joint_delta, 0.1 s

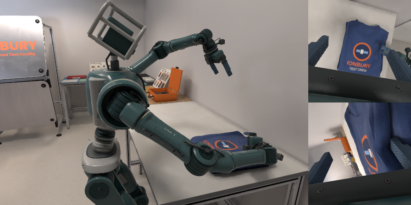R joints 55 32 -54 52 -51 61 3, 627 -148 109, 27 90 -34, -10 -33 -94, 110. L joints 124 15 -97 74 -85 84 63, 575 43 440, 53 -2 -85, 7 -100 6, 110. Torso joints 422. Base. Camera 30 -895 581, 18 94 -28, 98 -19 -1

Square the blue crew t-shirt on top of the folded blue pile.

R498498500501500497500501 B500500500
